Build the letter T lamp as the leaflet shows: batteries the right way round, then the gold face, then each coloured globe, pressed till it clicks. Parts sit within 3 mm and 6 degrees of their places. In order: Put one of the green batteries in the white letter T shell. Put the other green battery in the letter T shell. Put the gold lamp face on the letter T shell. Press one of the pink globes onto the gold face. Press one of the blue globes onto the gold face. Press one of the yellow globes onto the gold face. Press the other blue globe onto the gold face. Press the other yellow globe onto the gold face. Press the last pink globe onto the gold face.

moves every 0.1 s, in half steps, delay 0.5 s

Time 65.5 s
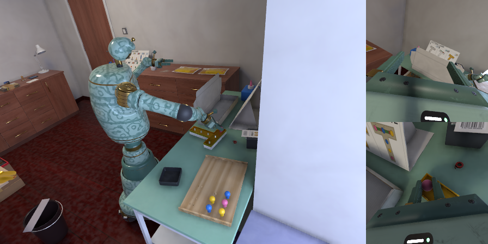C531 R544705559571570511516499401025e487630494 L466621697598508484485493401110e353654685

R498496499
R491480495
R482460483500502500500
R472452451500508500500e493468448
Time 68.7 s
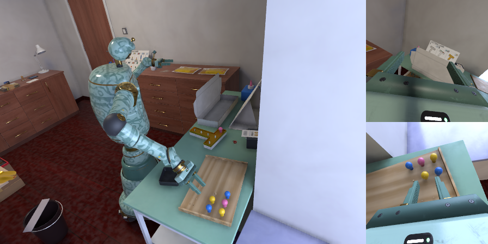C531 R498698419560570463447500415040e420603435 L465621697598508484484493401110e353654685

R500500500500502500500
R500500500
hold
R500500500
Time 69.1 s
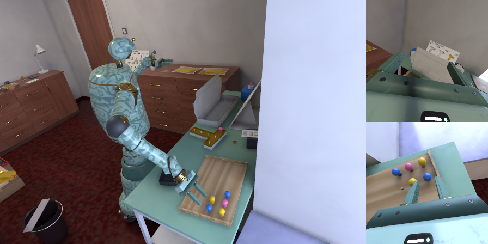C531 R499701414559571461445500416040e423605435 L466621697598508484484493401110e353654685

R510514494
R522528487
R529538485
R529538483
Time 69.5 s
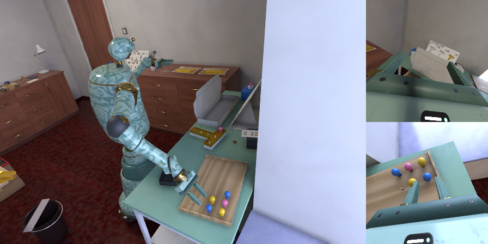C531 R499702414559571461444500417040e423605435 L466621697598508484485493401110e353654685

R522528487
R513516491
hold
hold
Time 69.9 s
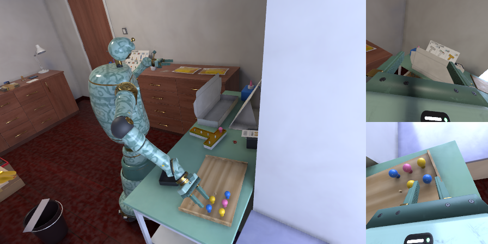C531 R503707411559571461444500417040e430608436 L466621697598508484485493401110e353654685

R498500499
R500500500499500502460
hold
hold
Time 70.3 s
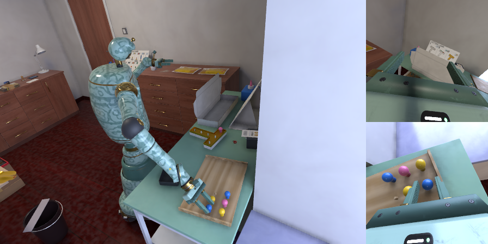C531 R506711409559571461445500417040e436611438 L466621697598508484485493401110e353654685

hold
hold
hold
R498478499
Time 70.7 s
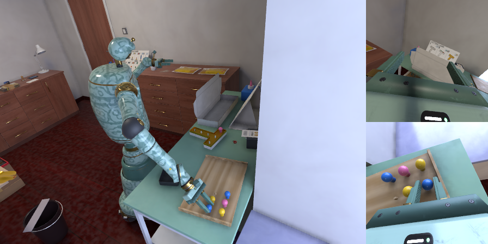C531 R506711409558571461444499417025e436611438 L466621697598508484485493401110e353654685

R499454504
R500438529500494500500
R505434559501488498500
R508452585501484498500
R510476602500482500500
R509490610500480500500
